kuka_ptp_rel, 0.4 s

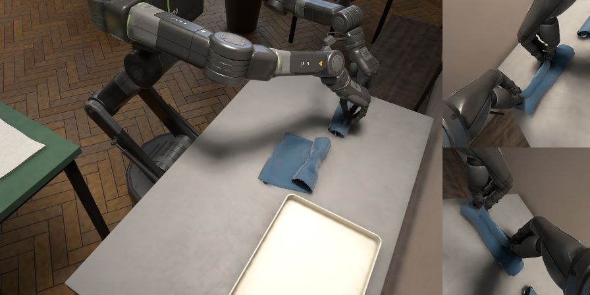R joints 88 4 -108 61 62 -40 50, 630 65 46, 6 2 -100, 90 43 7, 0, tips 15 39 125, 23 52 126, 3 51 126, -12 47 121, -28 49 109. L joints 52 32 -43 80 47 -62 8, 620 192 48, 6 -3 -100, -92 39 -6, 0, tips 16 -41 125, 23 -53 127, 5 -50 126, -13 -47 122, -28 -49 109. Torso joints 281. Base. Camera 640 -800 767, -30 58 -75, 88 48 1

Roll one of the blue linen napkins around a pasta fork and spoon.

R: PTP_REL {A1 -0.26, A2 -0.34, A3 0.13, A4 -0.92, A5 0.38, A6 0.22, A7 -0.73}
R: GRIP(0.3)
L: PTP_REL {A1 0.17, A2 -0.27, A3 -0.03, A4 -0.67, A5 0.06, A6 0.22, A7 -0.35}
